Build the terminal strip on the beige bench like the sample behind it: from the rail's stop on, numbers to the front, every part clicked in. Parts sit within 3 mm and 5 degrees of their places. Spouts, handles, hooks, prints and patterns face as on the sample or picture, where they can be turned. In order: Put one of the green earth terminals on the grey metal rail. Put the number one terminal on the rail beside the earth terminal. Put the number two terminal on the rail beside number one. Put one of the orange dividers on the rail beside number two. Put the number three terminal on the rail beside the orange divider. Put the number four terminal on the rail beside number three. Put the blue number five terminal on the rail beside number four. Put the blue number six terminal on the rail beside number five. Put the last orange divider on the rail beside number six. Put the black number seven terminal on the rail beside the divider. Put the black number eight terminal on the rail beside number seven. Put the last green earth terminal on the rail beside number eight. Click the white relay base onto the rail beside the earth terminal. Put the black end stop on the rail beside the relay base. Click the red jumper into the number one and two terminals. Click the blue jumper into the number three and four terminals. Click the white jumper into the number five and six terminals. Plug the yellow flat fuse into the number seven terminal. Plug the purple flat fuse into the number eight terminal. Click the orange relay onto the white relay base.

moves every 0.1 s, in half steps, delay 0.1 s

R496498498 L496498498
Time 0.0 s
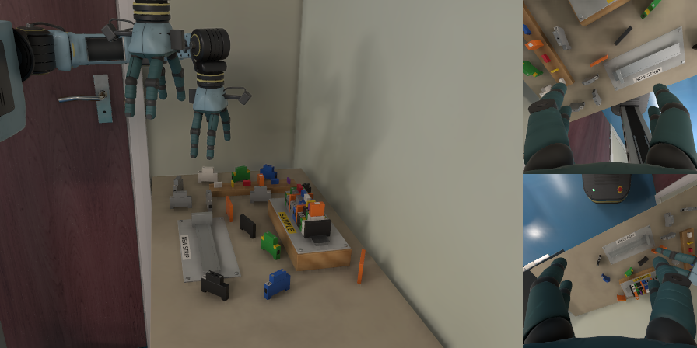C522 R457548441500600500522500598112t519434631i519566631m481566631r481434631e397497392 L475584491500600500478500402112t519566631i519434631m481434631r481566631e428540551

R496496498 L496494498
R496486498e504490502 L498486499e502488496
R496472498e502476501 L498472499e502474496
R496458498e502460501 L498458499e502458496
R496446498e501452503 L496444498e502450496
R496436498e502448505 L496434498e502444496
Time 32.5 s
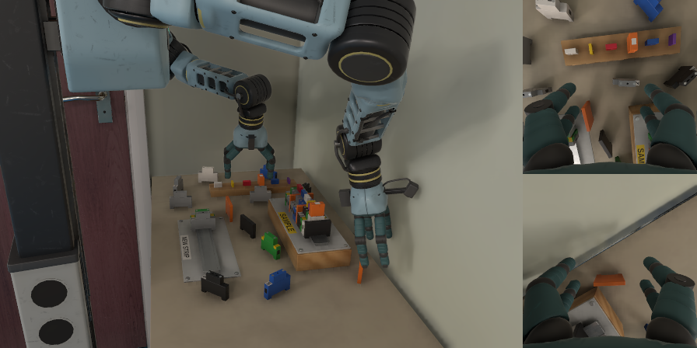C522 R561617436525596491469500405091t519446631i519553632m481553632r481447632e533513384 L498610516497597524600501508091t519554631i519446631m481446631r481554631e439545550

L535544541
L515544519504502497500
R496498500 L502530505
L498514499
hold
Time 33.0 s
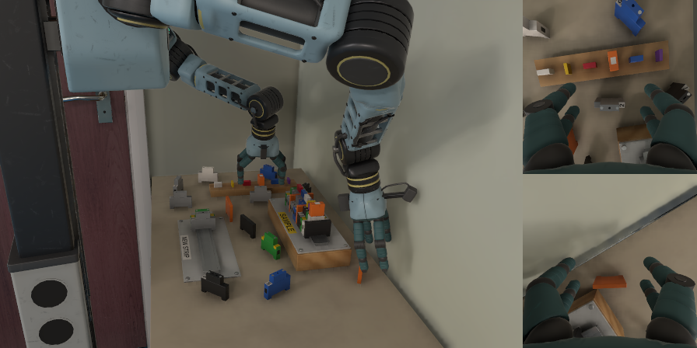C522 R561618436526596492470500405091t519446631i519553631m481553631r481447631e533514385 L504618524498596527600500505091t519554631i519446631m481446631r481554631e443546549

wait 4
L497500501
R497498501
hold
hold
hold
L496518498500498500500t500494500i500505500m500507500r500494500
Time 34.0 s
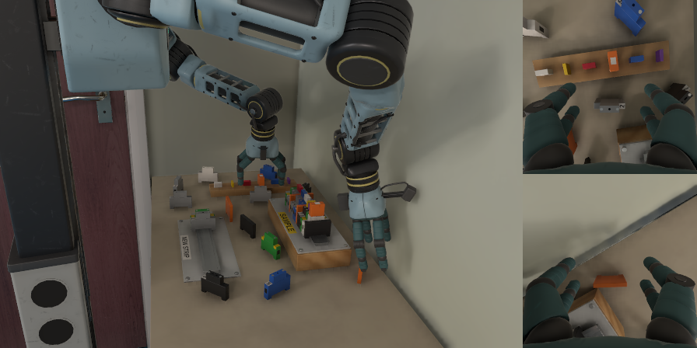C522 R561618436526596492470500405091t519446631i519553631m481553631r481447631e533514385 L504618524499596528600500505091t519554631i519446631m481446631r481554631e443546549

L496536498t500488500i500511500m500513500r500488500
L496544498t500488500i500511500m500513500
L498538499t500488500i500511500m500513500r500488500
L499526497t500488500i500511500m500512500r500488500
L498514499t500488500i500511500m500512500r500488500
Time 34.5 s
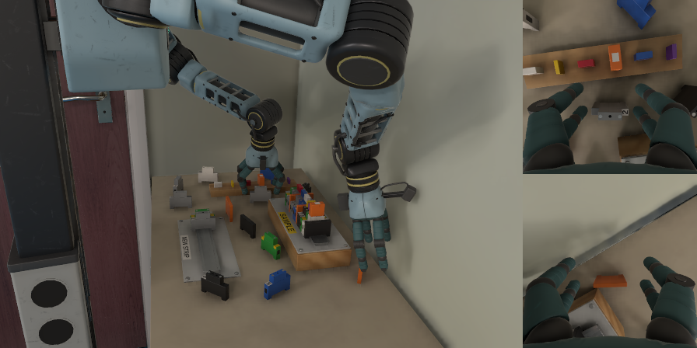C522 R561618436526596492470500405091t519446631i519553631m481553631r481447631e533514385 L504625524498596528600500506066t519540631i519458631m481460631r481541631e443548547

Lt500489500i500511500m500510500r500488500
Lt500495500i500506500m500499500r500500499
L498500499t500497500i500505500m500499500r500501500
Li500503499m500504499r500496499
Lt500492498i500512497m500515498r500485498
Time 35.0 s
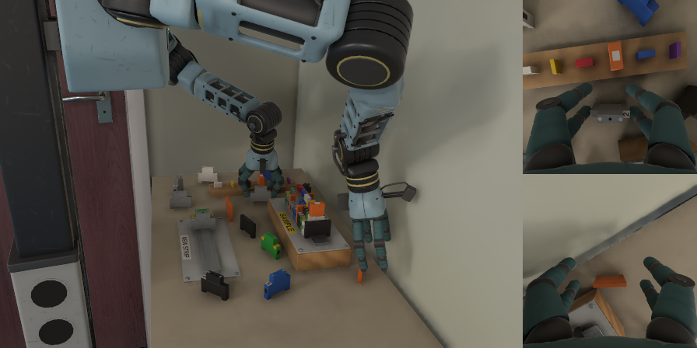C522 R561618436526596492470500405091t519446631i519553631m481553631r481447631e533514385 L504627524498596527600500506043t519529631i519469631m481465631r481537631e443548546

Lt500485496i500522493m500526494r500474494
Lt500483495i500526492m500530492r500469492
L498492499t500506502i500495502m500506500r500493500
L498476499m500506500r500491500
L500454500m500508500r500490500
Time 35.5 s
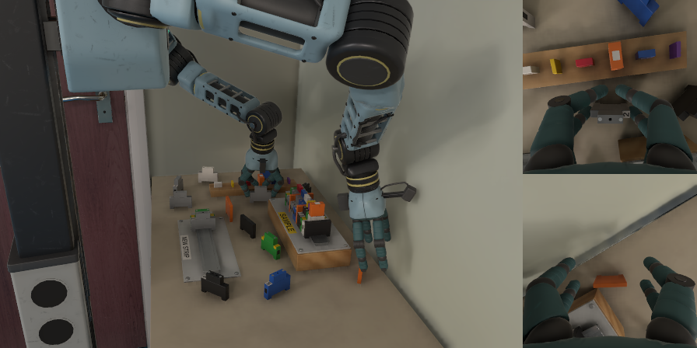C522 R561618436526596492470500405091t519446631i519553631m481553631r481447631e533514385 L504626524498596528600500506016t519519629i519486628m481466631r481535631e443548546

L500430500i500491502m500510500r500488500
L495408493500506500500t500501500m500512499r500487499
L486390479500526500500m500513498r500486498
L479390464500550500500m500515498r500485498
L475416453500576500500m500516498r500484497
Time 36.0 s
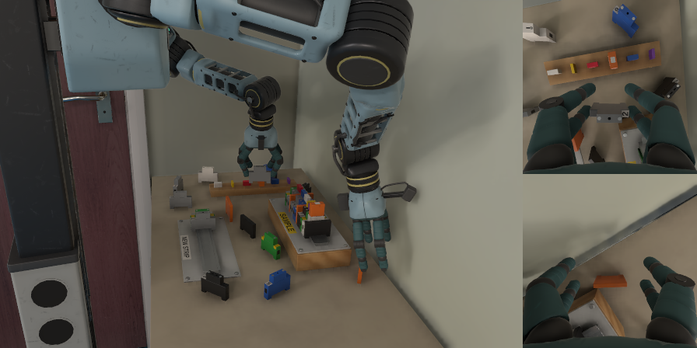C522 R561618436526596492470500405091t519446631i519553631m481553631r481447631e533514385 L503608522501596527600499498038t519527631i519473631m481465632r481534632e442544551

L474448447501592503500m500517497r500483497
L473474445501602503500m500518497r500482496
L472484442502604501500m500519496r500481496
L471490439500604500500m500521496r500480495
L469494436500604500500m500522495r500479495
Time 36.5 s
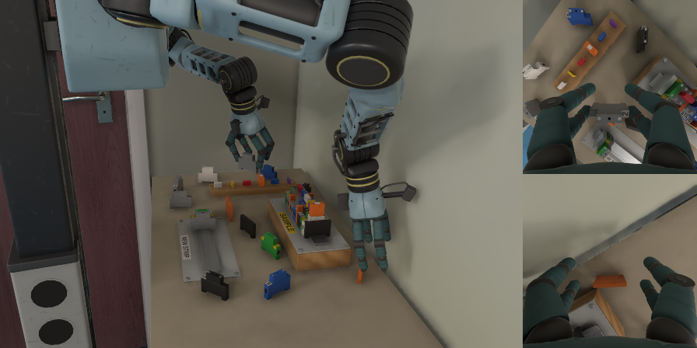C522 R561618436526596492470500405091t519446631i519553631m481553631r481447631e533514385 L498599510519596521575500434038t519527631i519473631m481466632r481533632e439538556

L467496435499604502500m500523495r500478495
L465498434499604502500m500524494r500477494
L465498434499602502500m500525494r500476494
L463500434498602499500m500526493r500475493
L460500435498604499500m500527493r500474493
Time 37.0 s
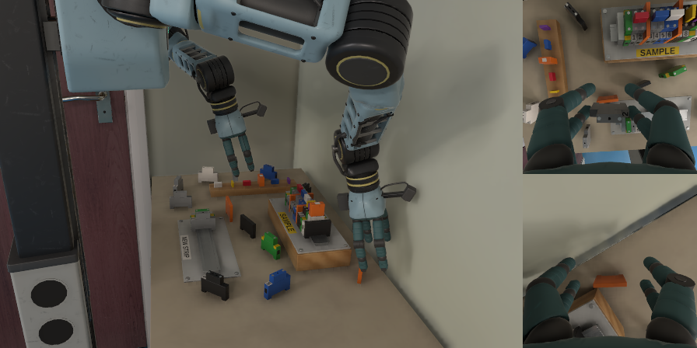C522 R561618436526596492470500405091t519446631i519553631m481553631r481447631e533514385 L492598496527596502506501400038t519527631i519473631m481466632r481533632e438534559

L458502434498604499500m500528492r500473492
L456504433499604502500m500529491r500472492
L455508435500604500500m500530491r500472491e529490497
L454512437499604502500m500531490r500471491
L454526439500602500500m500532490r500469490
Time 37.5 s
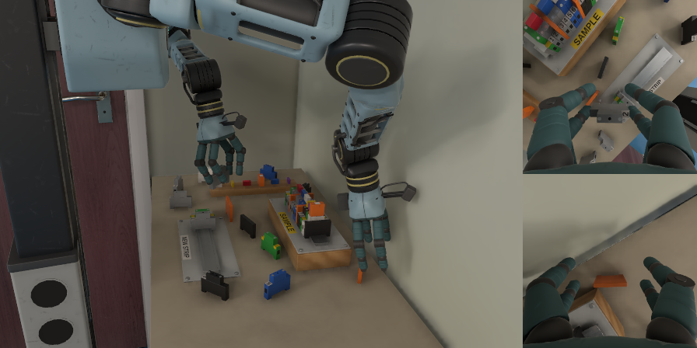C522 R561618436526596492470500405091t519446631i519553631m481553631r481447631e533514385 L482599481521596482434501425038t519527631i519473631m481467632r481533632e440532560

L449550439499600502500m500533489
L454572446500586500500m500534489r500467489
L468588462499556502500m500534488r500466488
L483590482m500535488
L492576493m500536487r500465487
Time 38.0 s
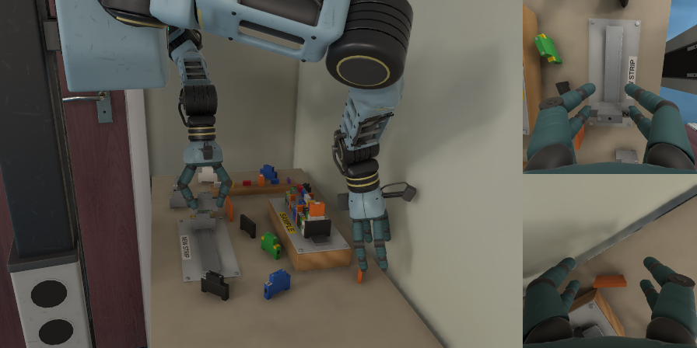C522 R561618436526596492470500405091t519446631i519553631m481553631r481447631e533514385 L473613470506596473403500477038t519527631i519473631m481467632r481533632e448536554

L496554498m500537486r500464487
L497530501m500538486r500463486
Lm500539485r500462486
Lr500461485
Lm500540484
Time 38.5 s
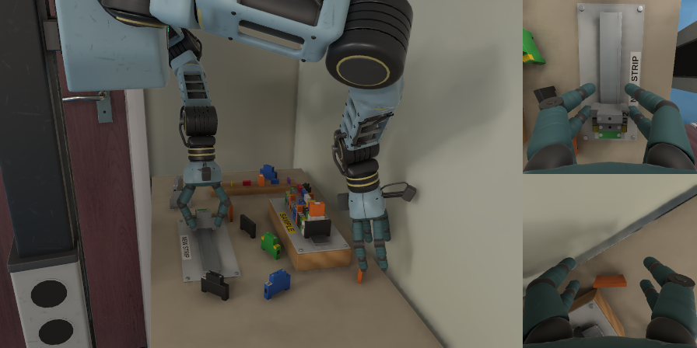C522 R561618436526596492470500405091t519446631i519553631m481553631r481447631e533514385 L473622469506596473402500478038t519527631i519473631m481467632r481533632e449540551

Lm500541484r500460485
R497506501500498500500t500509500i500492500m500492500r500508500 L499500502501500498500r500460484
R492522502500496500500t500512500i500489500m500489500r500511500e494526503 L497504505m500542484r500459484
R489534503500494500500t500511500e490536501 L495508509m500542483r500458484
R490538501500494500500t500511500i500489500m500489500r500511500 L495512509501500498500m500543483r500458483
R493532501501496498500t500512500i500489500m500489500r500511500 L497516505r500457483
R496520500t500512500i500489500m500489500r500511500 L497518501
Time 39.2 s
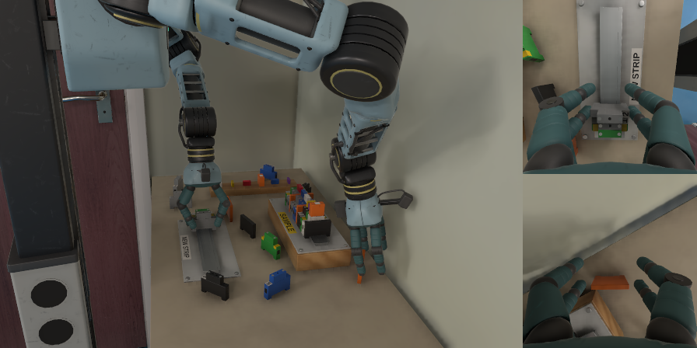C522 R560623436526596492472500404068t519458631i519543632m481543632r481457632e532519385 L473623471506596473402500478038t519527631i519473631m481467632r481533632e448540552

R497510501t500510500i500489500m500489500r500511500 L498520499
Rt500505500i500495500m500495500r500505500 L499522497
Rt500503500i500495500m500500499r500500499 L499526497
Rt500503499i500495499m500494499r500506499
Rt500509498i500486497m500484497r500516497 Lm500543483
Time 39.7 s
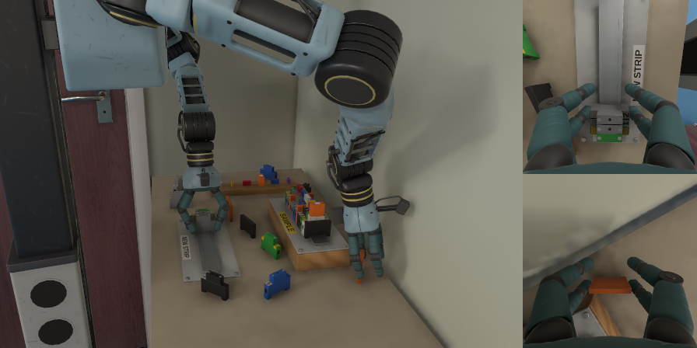C522 R559625437527596493473500404044t519471631i519531632m481535632r481465632e531520386 L472626471507596474402501478038t519527631i519473631m481467632r481533632e448540551

Rt500515496i500478493m500474494r500525494
Rr500525494
Rt500493502i500507502m500493500r500506500 Lr500456483
Rt500488503m500492500r500507500
Rm500491500r500509500
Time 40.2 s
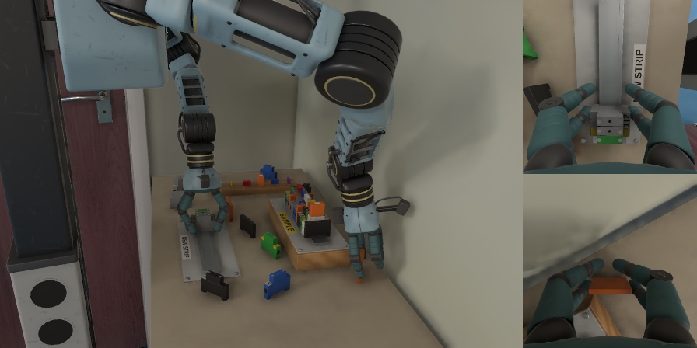C522 R559626437527596493473500404012t519484628i519512627m481534631r481466631e531521386 L473626471507596475402501479038t519527631i519473631m481467631r481533631e448541551

R501500498m500489499r500511499
Rm500488499r500512499
Rm500486499r500513499
Rm500485498r500514498
Rm500484498r500516498
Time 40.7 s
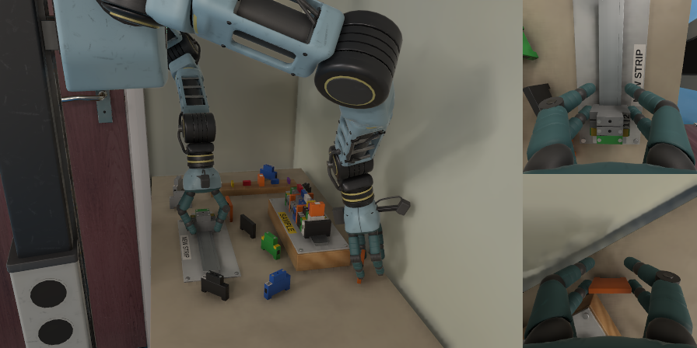C522 R559626437527596493473500404038t519472631i519527631m481534632r481466632e531521386 L473626471507596475402501479038t519527631i519473631m481467631r481533632e448541551

Rm500483497r500517497
Rm500482497r500518497
Rm500481496r500519497 L498506499
Rm500480496r500521496 L499496502
Rm500479495r500522496 L499492502
Rm500478495r500523495
Rm500477494r500524495
Rm500476494r500525494 L498496499
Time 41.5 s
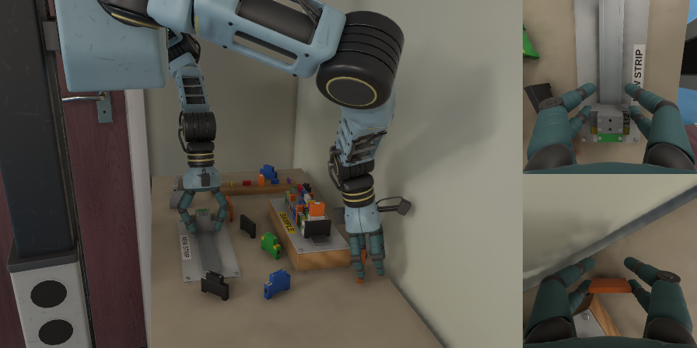C522 R560626436527596493473500404038t519472631i519527631m481533632r481466632e531520386 L473626471506596474402501478038t519527631i519473631m481468632r481534632e448541551

Rm500475493r500526493
Rm500474493r500527493
Rm500473492r500528492
Rm500472492r500529492 Lt500505500i500495500m500539485r500460485
R498488499m500471491r500530491 L498500499t500517500i500483500m500529491r500470491
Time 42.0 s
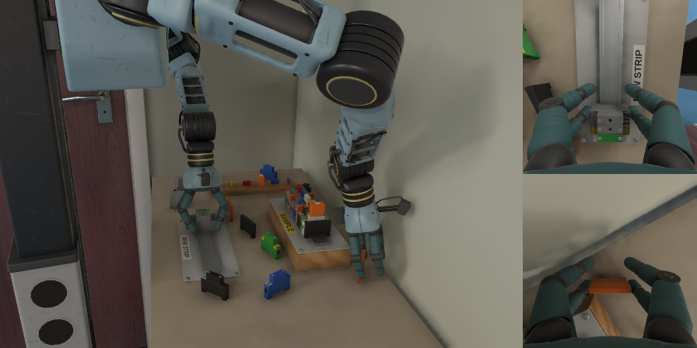C522 R559626437527596493473500404038t519472631i519527631m481533632r481466632e531520386 L473626471507596473402501478038t519527631i519473631m481467632r481534632e447540551

R498470499m500470491r500531491 L498502499t500526500i500474500m500518498r500481497
R498442499m500469490r500532490 Li500477500m500514499r500484499
R498420499m500468490r500533490 L498496499m500510500r500488499
R486400504500504500500m500467489r500534489 L498482499m500506500r500491500
R467386510499508502500m500466489r500535488 L498466499m500503500r500495500
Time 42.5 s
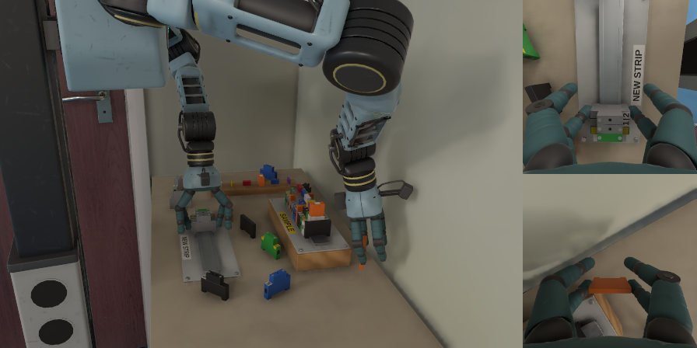C522 R559615437527596493473501404038t519472631i519527631m481533632r481466632e532516383 L472625471507596474402501478089t519553631i519448632m481466633r481535633e447540551

R433396523499520502500m500466488r500536488 L495440509502500501500m500499501r500499501
R400422535499532502500m500465488r500537487e507472517 L489418524504502500500m500495500r500502500
R374456544500544500500m500464487r500537486e507496547 L478416558508502502500m500487500r500511500
R362478546498550499500m500463486r500538486e505514566 L462426595514504503500m500483499r500518499
R355492549499554502500m500462486r500539485 L448452626520504504500m500485498r500517498
